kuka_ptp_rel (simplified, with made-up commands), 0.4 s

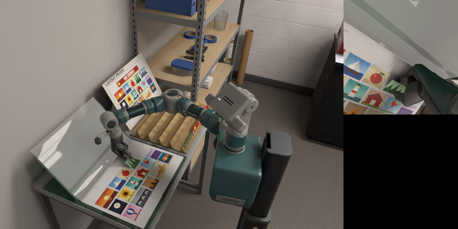R joints 85 35 -89 77 95 -100 58, 519 -133 32, -77 13 -62, 59 -25 -77, 9, tips 15 30 124, 15 63 125, 7 45 71, -9 40 64, -21 39 59. Torso joints 653. Base. Camera 117 784 1084, 16 -77 -62, -97 -23 3

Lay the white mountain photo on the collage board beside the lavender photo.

PTP_REL {A1 4.09, A2 1.61, A3 1.20, A4 -0.50, A5 -5.06, A6 1.96, A7 -2.24}
GRIP(9.0)
SET_middle({middle_x 0.0, middle_y 0.0, middle_z 1.5})
SET_ring({ring_x 0.0, ring_y 0.3, ring_z 0.9})
SET_torso({t1 1.2})
